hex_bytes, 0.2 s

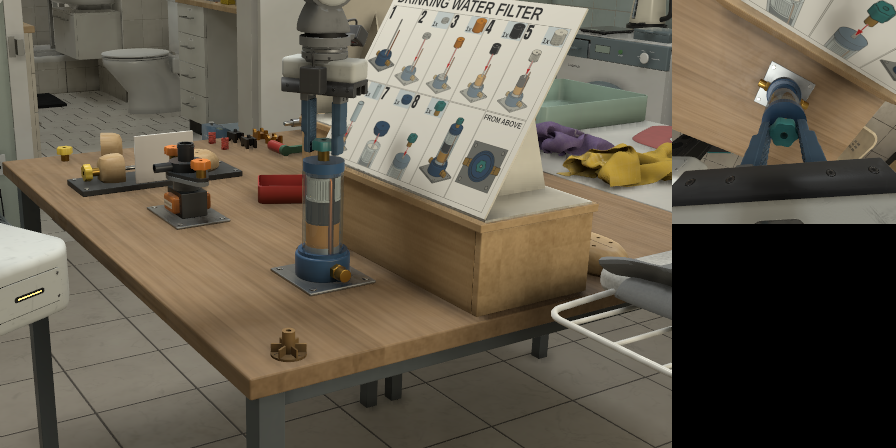R -13 298 1326, 0 100 0, 90 0 -44, 32. Base. Camera 496, 0 30 95, 100 -1 0

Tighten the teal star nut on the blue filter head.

8008008008037FE7F3831800800800
